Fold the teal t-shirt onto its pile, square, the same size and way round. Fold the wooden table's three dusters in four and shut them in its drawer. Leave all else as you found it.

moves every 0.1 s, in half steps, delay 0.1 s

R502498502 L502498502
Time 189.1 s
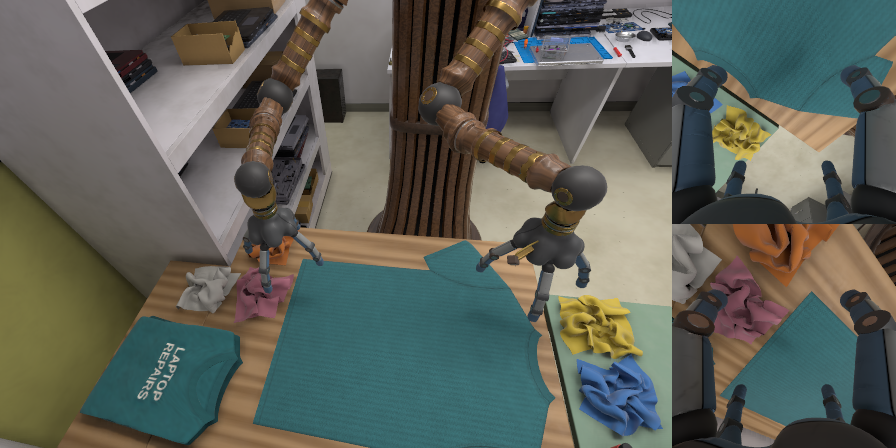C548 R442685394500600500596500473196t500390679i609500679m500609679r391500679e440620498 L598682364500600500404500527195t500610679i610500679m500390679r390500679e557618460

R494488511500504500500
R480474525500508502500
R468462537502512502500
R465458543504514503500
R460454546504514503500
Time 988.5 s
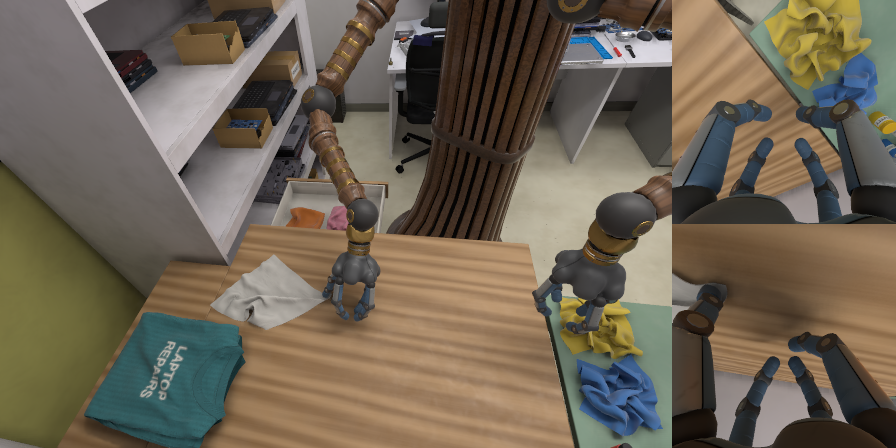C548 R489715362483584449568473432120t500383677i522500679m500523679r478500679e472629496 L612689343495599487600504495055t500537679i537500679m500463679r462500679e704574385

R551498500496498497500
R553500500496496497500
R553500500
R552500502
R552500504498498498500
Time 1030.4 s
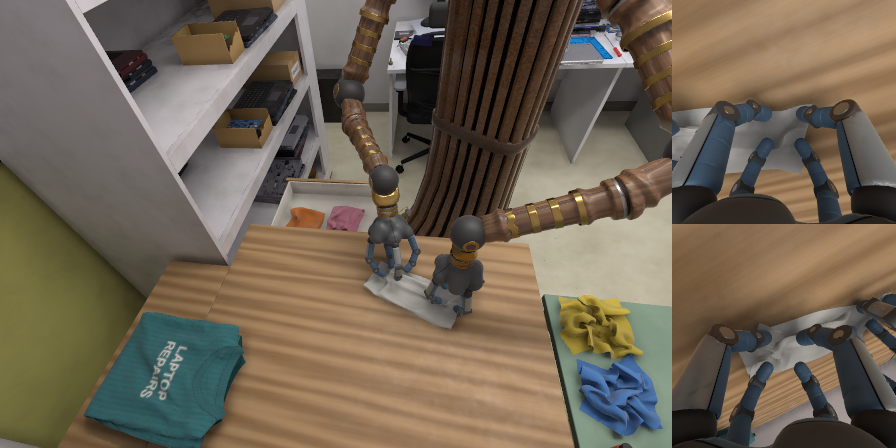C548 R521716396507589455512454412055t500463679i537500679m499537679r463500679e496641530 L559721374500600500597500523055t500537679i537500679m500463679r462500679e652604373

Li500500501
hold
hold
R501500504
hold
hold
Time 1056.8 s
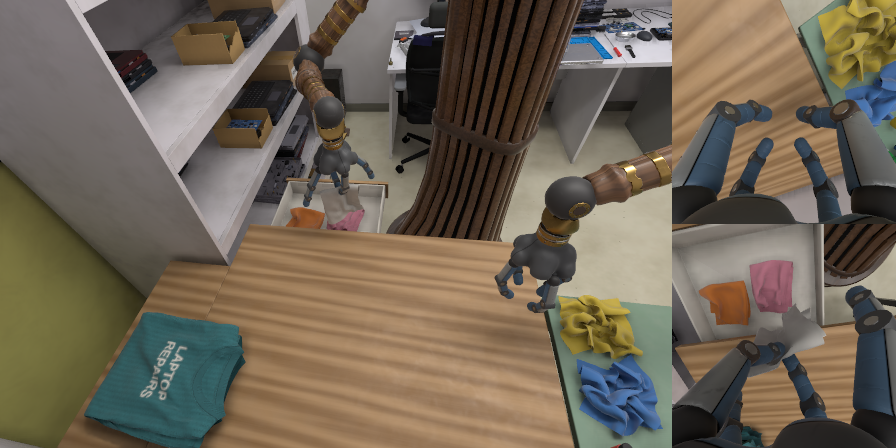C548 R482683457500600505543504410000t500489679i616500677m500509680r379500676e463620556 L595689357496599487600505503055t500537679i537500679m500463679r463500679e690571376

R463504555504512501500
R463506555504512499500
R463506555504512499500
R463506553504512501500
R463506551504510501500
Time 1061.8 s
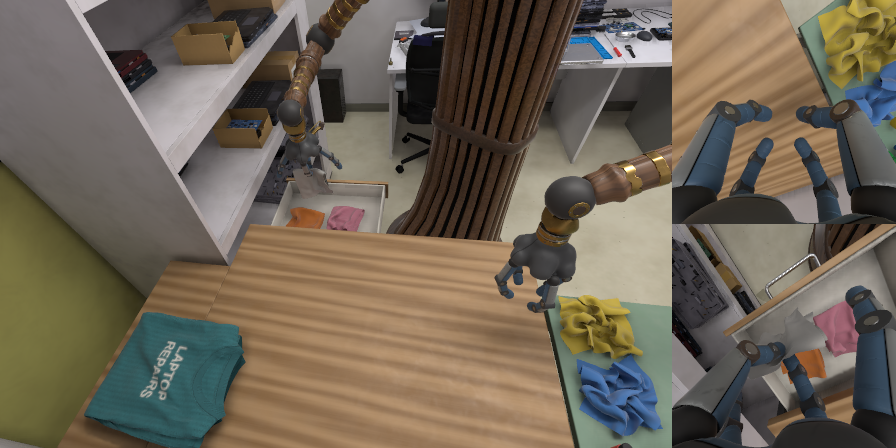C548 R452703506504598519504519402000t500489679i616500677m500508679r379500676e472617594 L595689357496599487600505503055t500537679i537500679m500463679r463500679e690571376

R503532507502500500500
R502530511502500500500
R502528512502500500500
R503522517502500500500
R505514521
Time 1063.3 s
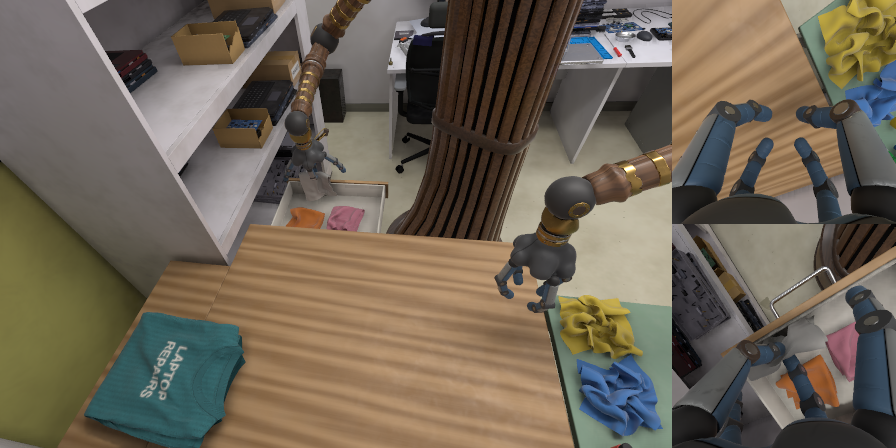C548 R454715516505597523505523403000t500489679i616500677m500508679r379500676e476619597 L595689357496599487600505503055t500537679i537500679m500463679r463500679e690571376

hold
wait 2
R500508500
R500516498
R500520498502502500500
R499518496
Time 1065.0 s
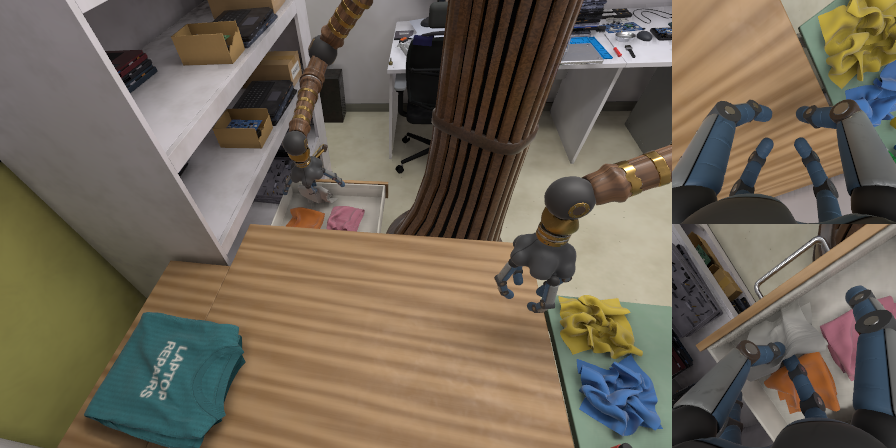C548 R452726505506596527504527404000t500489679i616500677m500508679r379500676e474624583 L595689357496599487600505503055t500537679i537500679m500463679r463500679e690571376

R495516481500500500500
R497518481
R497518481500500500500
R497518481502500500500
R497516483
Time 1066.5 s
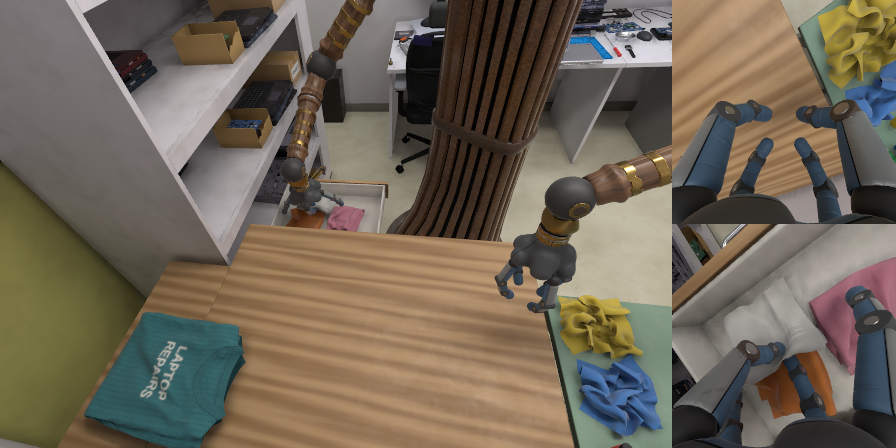C548 R450739492506595531504531405000t500489679i616500677m500508679r379500676e473628561 L595689357496599487600505503055t500537679i537500679m500463679r463500679e690571376

hold
hold
Rt500511491m500481486
Rt500491500m500507502
Rm500507501
Rt500490499m500507501
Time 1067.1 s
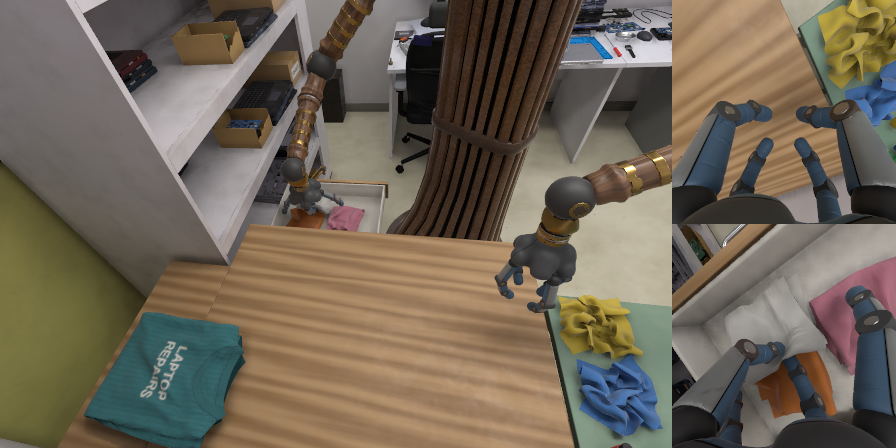C548 R450739492506595531504530405002t500487678i616500677m500508678r379500676e473628561 L595689357496599487600505503055t500537679i537500679m500463679r463500679e690571377

Rt500489500m500507501
Rt500487501m500507501
Rm500507501
Rm500507500
Rm500504499
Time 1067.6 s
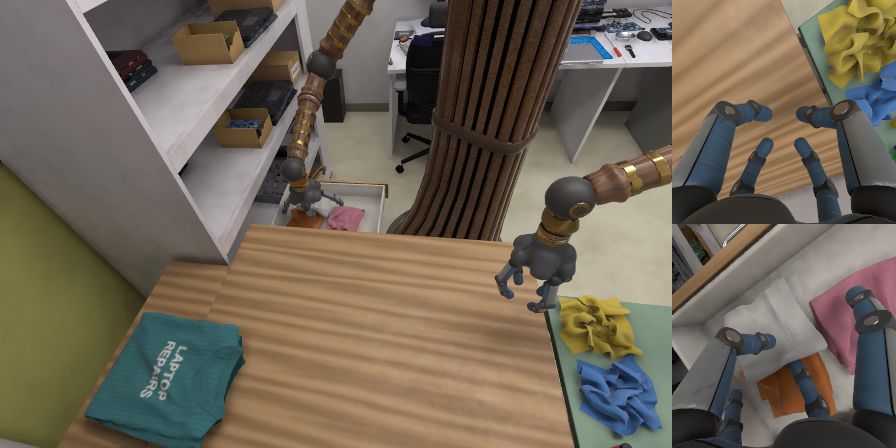C548 R450739492506595531504530405031t500469679i616500677m500520680r379500676e473628561 L595689357496599487600505503055t500537679i537500679m500463679r463500679e690571377

Rm500501499
hold
Rm500499499
R500498500
R498496489496500501500
R496494477491498503500
R496488475489498502500
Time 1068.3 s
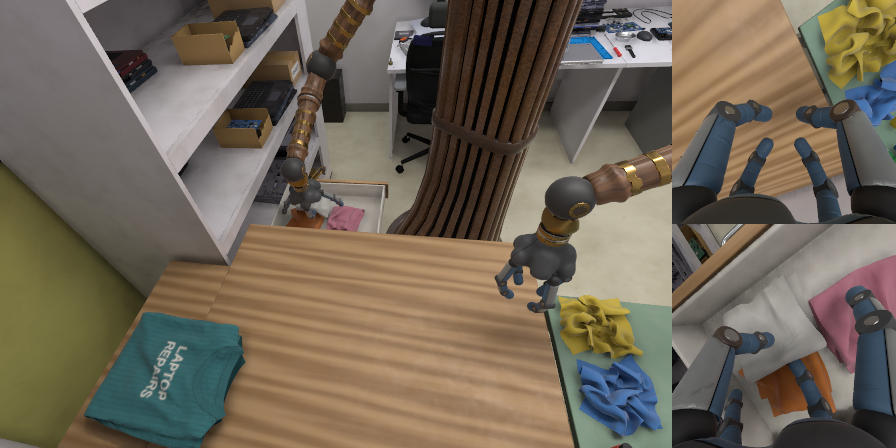C548 R449738491506595530504529404035t500467679i616500677m500522679r379500676e473628561 L595689357496599487600505503055t500537679i537500679m500463679r463500679e690571377

R497482481488500502500
R497470491486500502500
R498462498486500502500
R500456500486500502500
R502454502486500502500e499490542
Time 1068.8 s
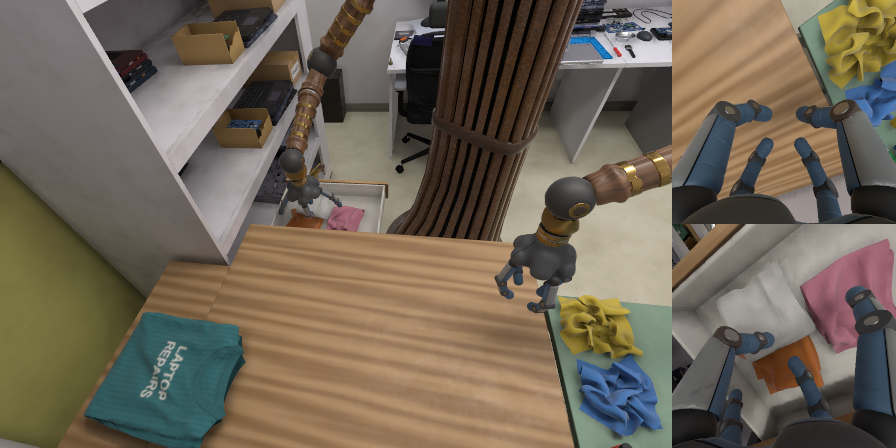C548 R448732486503598518504518402035t500467679i616500677m500522679r379500676e473628567 L595689357496599487600505503055t500537679i537500679m500463679r463500679e690571377

R501454504488502502500e499490542
R505456507489502502500
R506456511489502502500
R508456513488504500500
R510458516488502500500
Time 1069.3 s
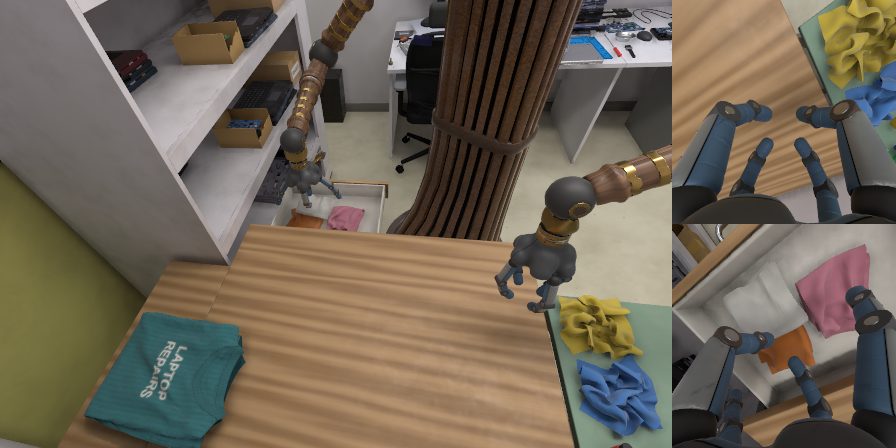C548 R449719486500600506503506400035t500467679i616500677m500522679r379500676e475626580 L595689357496599487600505503055t500537679i537500679m500463679r463500679e690571376

R511460520490502500500
R513462522490502500500
R513462522490502500500
R513466522492502501500
R515470523492502501500
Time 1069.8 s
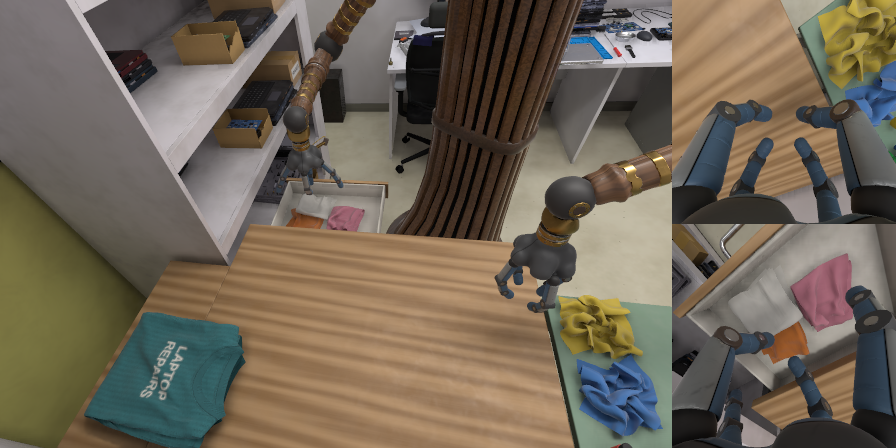C548 R452708491499600495500495400035t500467679i616500677m500522679r379500676e480624594 L595689357496599487600505503055t500537679i537500679m500463679r463500679e690571376

R513472522494502501500
R511476520494502501500
R506486513
hold
hold
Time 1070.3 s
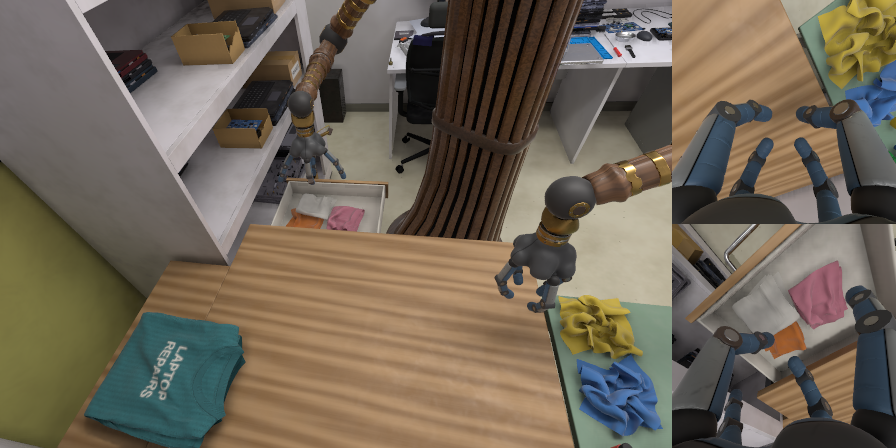C548 R455701495497599489499489401035t500467679i616500677m500522679r379500676e484622603 L595689357496599487600505503055t500537679i537500679m500463679r463500679e690571376

hold
R502500502t500496501m500505502r501500500
Rt500480505i498500500m500526507r503500501
Rt500457508i496500501m500551508r507500502
Rt500439501i495500501m500568501r508500502
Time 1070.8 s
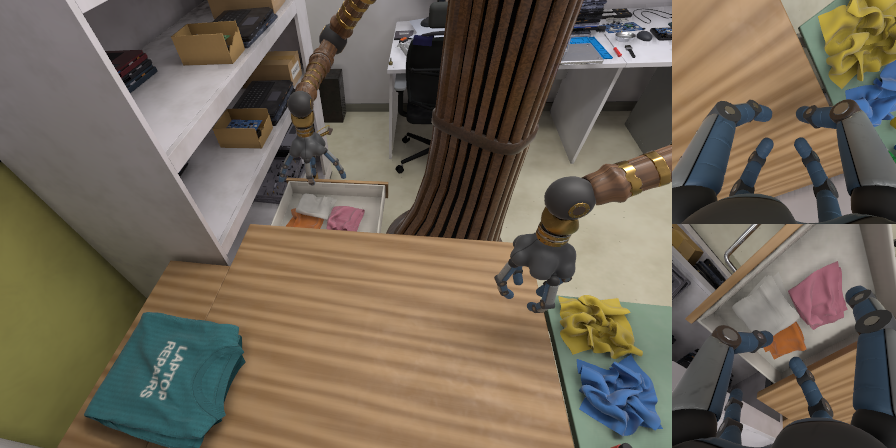C548 R455702495498599490499490401049t500461681i615500677m500529681r381500676e484622603 L595689357496599487600505503055t500537679i537500679m500463679r463500679e690571376

Ri497500501m500563493r507500502
Rt500469493i498500501
Rt500485495m500520494
Rt500491497
hold
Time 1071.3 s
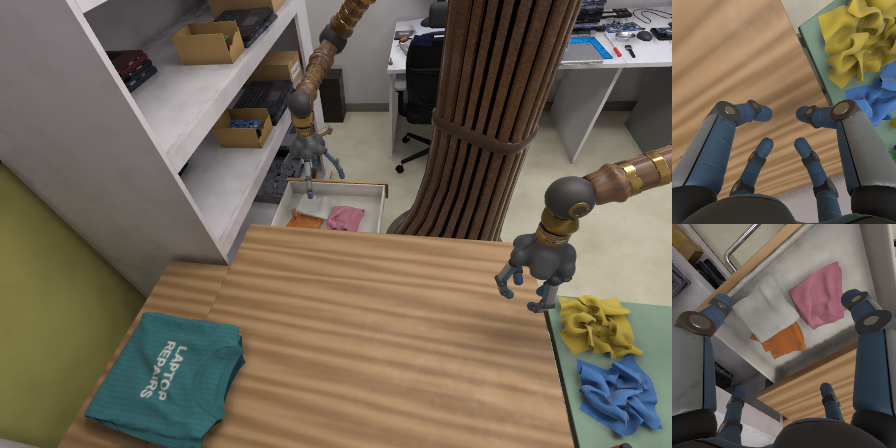C548 R455702495498599490499490401194t500394680i610500679m500607679r390500679e484622603 L595689357496599487600505503055t500537679i537500679m500463679r463500679e690571376

hold
B500500493
B500500482
B500500469
B500500458
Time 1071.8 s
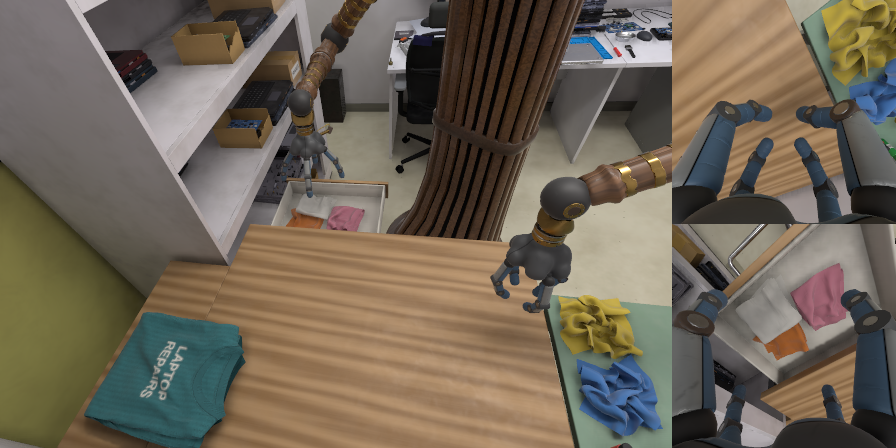C548 R455701499498599490496490401196t500390679i610500679m500610679r390500679e486622606 L591689357495599487600505501055t500537679i537500679m500463679r463500679e686571374

B500500448
B500500440
B500500433
B500500429
B500500426
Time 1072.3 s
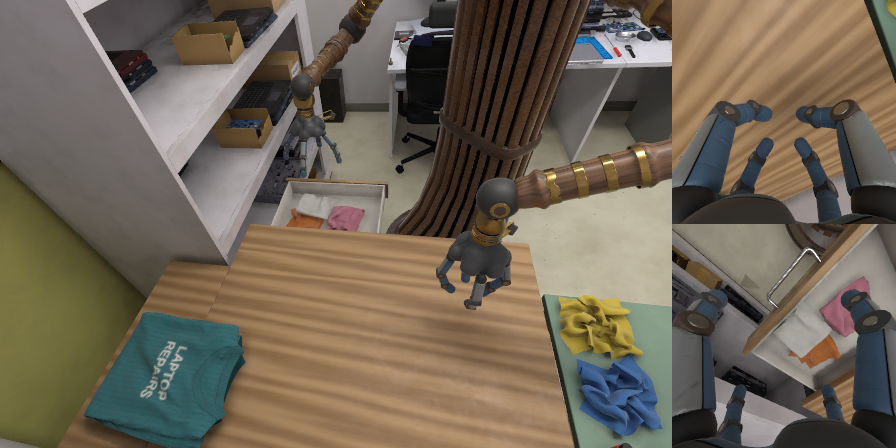C548 R453702529496599491476490404196t500390679i610500679m500610679r390500679e506622627 L557689362493599488598505480055t500537679i537500679m500463679r463500679e654571359

B500500426
B500500428
B500500433
B500500439
B500500447
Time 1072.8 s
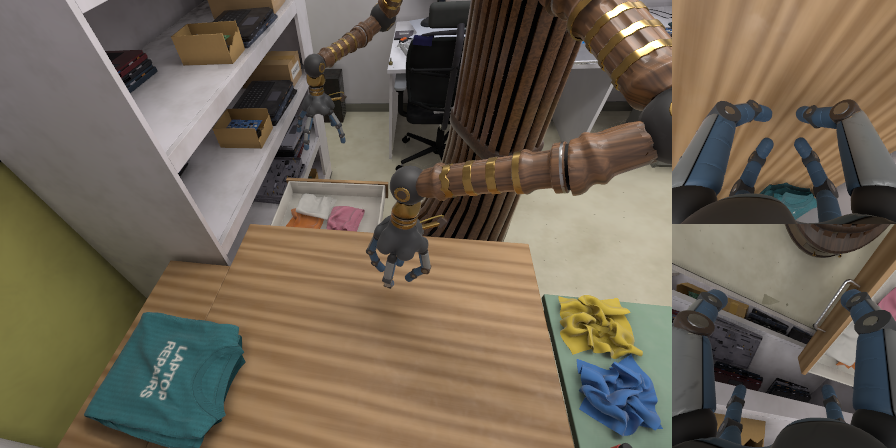C548 R461702568493599492450490414196t500390679i610500679m500610679r390500679e539622648 L515689379490599490589504454055t500537679i537500679m500463679r463500679e607571350

B500500457
B500500469
B500500481
hold
hold
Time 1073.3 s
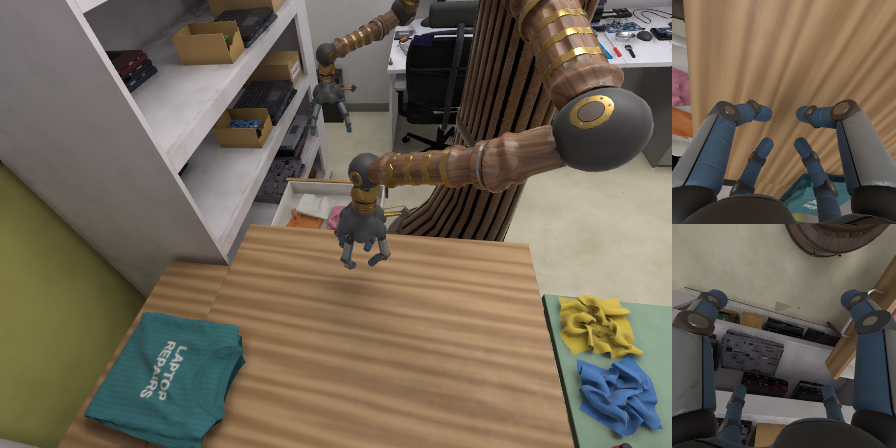C548 R470702588492599493438489422196t500390679i610500679m500610679r390500679e559622655 L496689393489599492581504441055t500537679i537500679m500463679r463500679e582571350

Rt500501500i499500500m500499500r501500500 B500500500
R503502496498498502500t500506500i494500500m500493500r507500500
R505506493497494504500t500512500i488500500m500488500r512500500
R505508493497492506500t500511500i489500500m500488500r512500500
R505508493497492506500t500508500i489500500m500489500r511500500
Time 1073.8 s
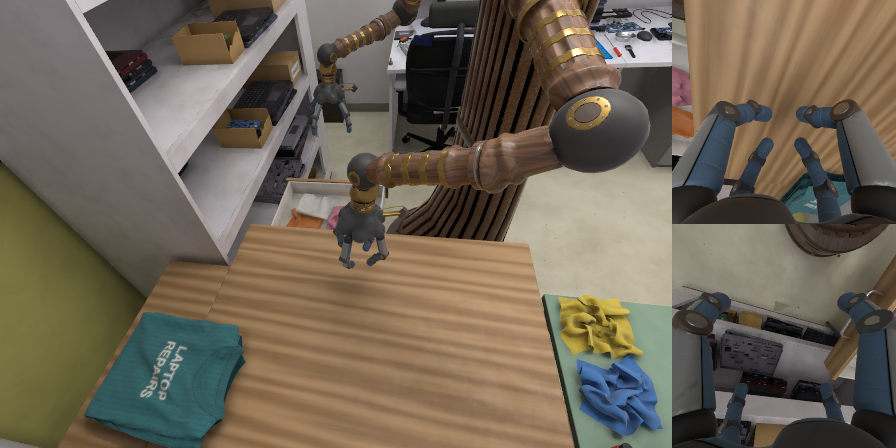C548 R470702587491599492440488421186t500397679i603500679m500602679r397500679e560622656 L495689393489599492581505441055t500537679i537500679m500463679r463500679e582571350

R506508491497492506500t500505500i489500500m500488500r511500500
R504508488495492505500t500505500i489500500m500488500r512500500
R506508489495490505500t500506500i489500500m500488500r512500500
R506508487497490506500t500507500i489500500m500488500r512500500
R506510487497490508500t500508500i489500500m500488500r512500500
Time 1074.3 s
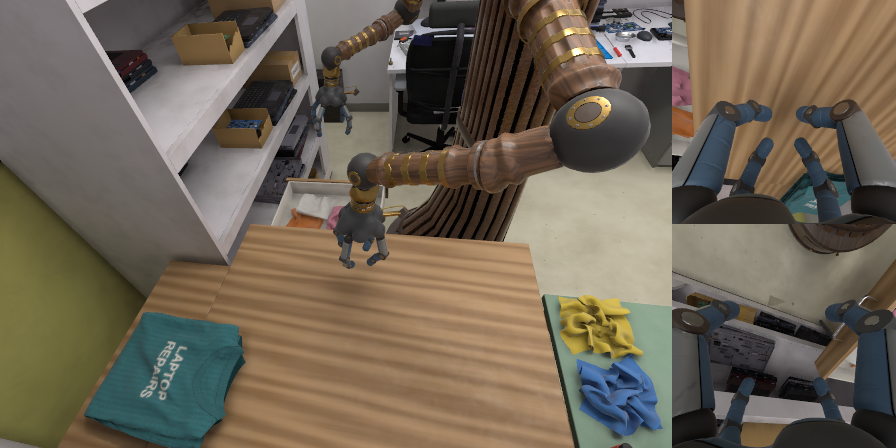C548 R471705584487598488447482417155t500409679i585500679m500584679r416500679e562621656 L495689393489599492581505441055t500537679i537500679m500463679r463500679e582571350

R506510487495490507500t500509500i489500500m500488500r512500500
R506510487495490507500t500509500i488500500m500488500r512500500
R508510487495490507500t500509500i488500500m500488500r512500500
R508512487495490507500t500509500i488500500m500488500r512500500
R506512487495488507500t500509500i488500500m500488500r512500500
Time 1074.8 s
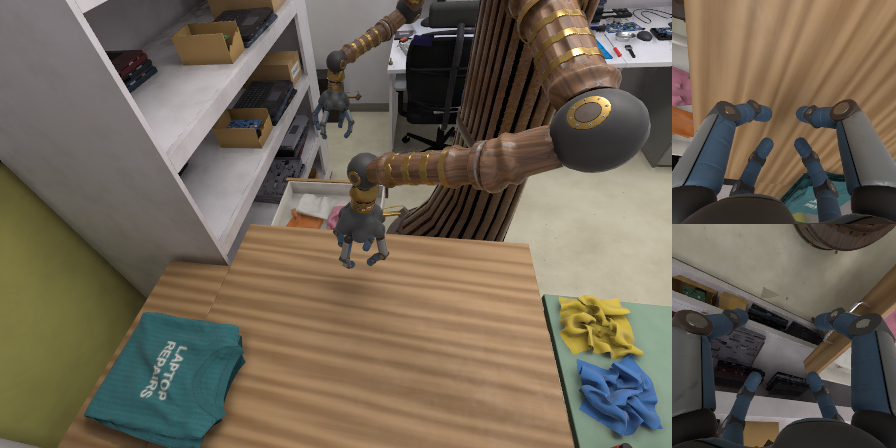C548 R472708579482597482457476413123t500423679i568500679m500565679r434500679e564621657 L495689393489599492581505441055t500537679i537500679m500463679r463500679e582571350

R506512485495488507500t500511500i488500500m500488500r512500500
R506512485495488507500t500512500i488500500m500488500r512500500e490486513
R506512485495488507500t500512500i487500500m500488500r512500500e481480517
R506512487495488507500t500513500i487500500m500488500r512500500e483482516
R506512487495488507500t500513500i487500500m500487500r513500500e492488509
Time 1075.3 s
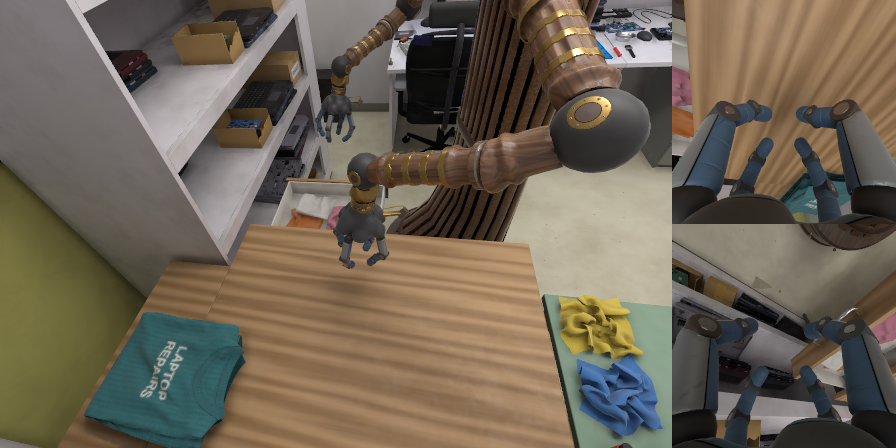C548 R473711575477594476469470410088t500440679i550500679m500547679r452500679e564618660 L495689393489599492581505441055t500537679i537500679m500463679r463500679e582571350

R507512483495488507500t500513500i487500500m500487500r513500500
R507512483494488509500t500514500i488500500m500494500r507500500
R509514483494488509500t500514499i494500499m500494499r506500499
R506514485495488507500t500513499i495500499r504500499
R506514485495486507500t500506497i488500495m500487495r513500495
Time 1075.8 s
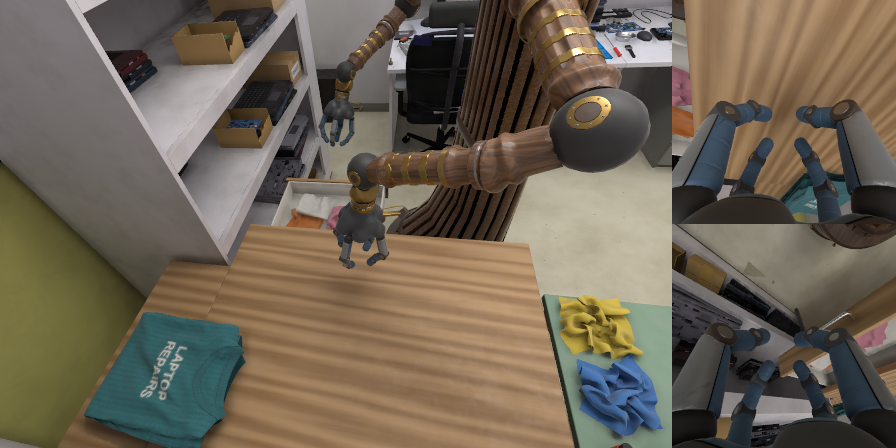C548 R475715570473591469483464408052t500462679i532500679m500533679r467500679e563616661 L495689393489599492581505441055t500537679i537500679m500463679r463500679e582571350

R506512485495486507500t500501500i498500500m500498500r502500500
R506512485495488507500t500503499i497500499m500497499r503500499
R508512485494488509500t500513495i487500493m500487493r513500493
R508512485494488509500t500502501i503500501m500503501r497500501
R507512483495488507500t500502499i496500498m500495498r505500498
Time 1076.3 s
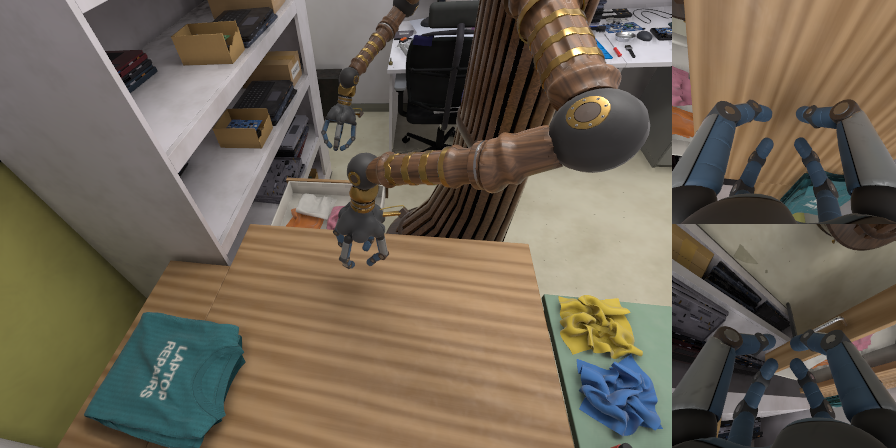C548 R476719565471588461497459409031t500473676i523500676m500523676r477500676e562615662 L495689393489599492581505441055t500537679i537500679m500463679r463500679e582571350

R507514483495486507500t500494504i510500505m500510505r490500505
R505514485495486507500t500497502
R505512485493488507500t500497502e488500498
R506512485495488507500e495504495
R508512485495488507500e495504495
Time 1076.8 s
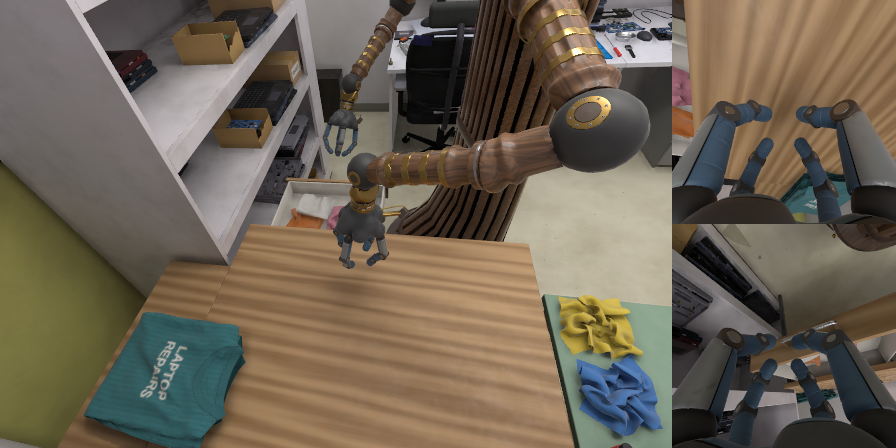C548 R477723559470583453511454412039t500471679i529500679m500529678r471500678e558615662 L495689393489599492581505441055t500537679i537500679m500463679r463500679e582571350

R506512485495488507500e486502498
R504512486495490507500e478498498
R506512485495490507500
R506512485495488507500
R506510487497488508500
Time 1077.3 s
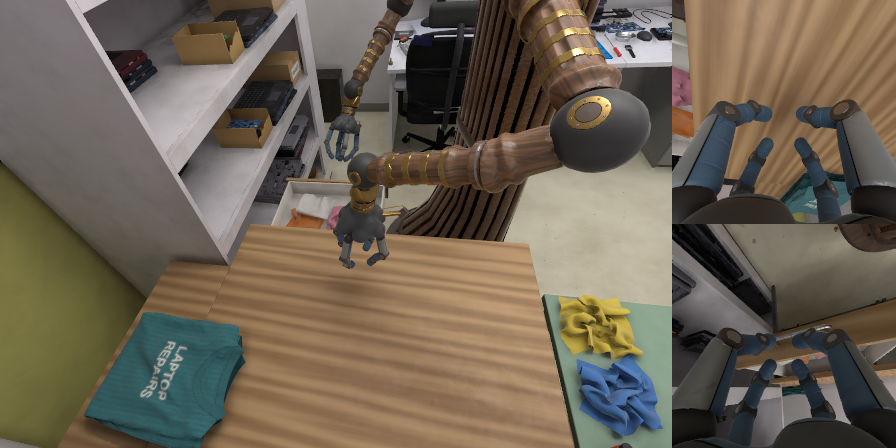C548 R478726554470579446524452416040t500470679i529500679m500529679r470500679e554615661 L495689393489599492581505441055t500537679i537500679m500463679r463500679e582571350

R506508489497490508500
R506510489495490505500
R504510488495490505500
R504510488497492506500
R506510489497492506500
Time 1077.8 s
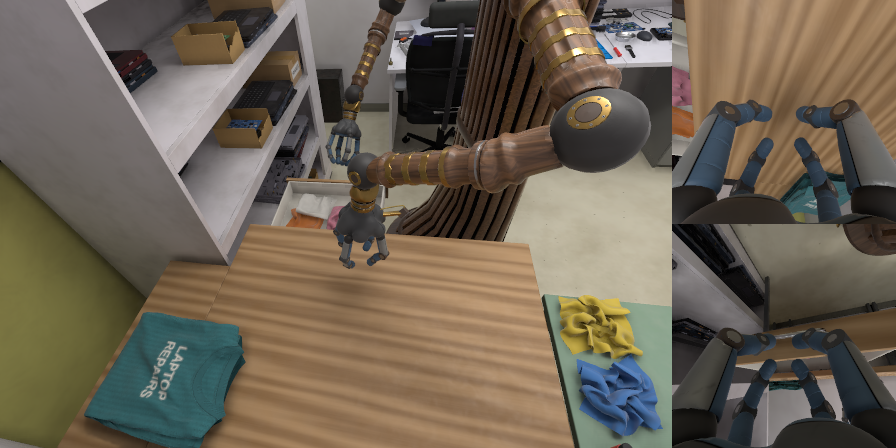C548 R479729550471575440536450421040t500470679i529500679m500530679r470500679e546613661 L495689393489599492581505441055t500537679i537500679m500463679r463500679e582571350

R506508489495492505500
R503508492497492506500
R503506492497492506500
R503504492497492504500
R503504496498496502500
